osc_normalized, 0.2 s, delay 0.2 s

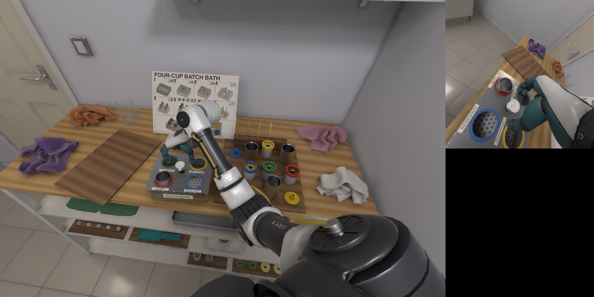R 540 -226 152, -1 0 -100, 70 71 -1, 66, tips 15 6 125, 24 88 126, 7 88 126, -10 41 65, -21 39 59. Base. Head -37 45. Camera 57 -52 695, 57 -43 -70, -60 -80 0

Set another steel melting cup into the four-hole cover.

[-0.062, -0.294, -0.013, 0.000, 0.000, 0.000, -0.39, 0.000, 0.000, 0.000, 0.000, 0.000, 0.000, 0.000, 0.000, 0.000, 0.000, 0.000, 0.000, 0.000, 0.000, 0.000, 0.000, 0.000, 0.000, 0.000, 0.000]
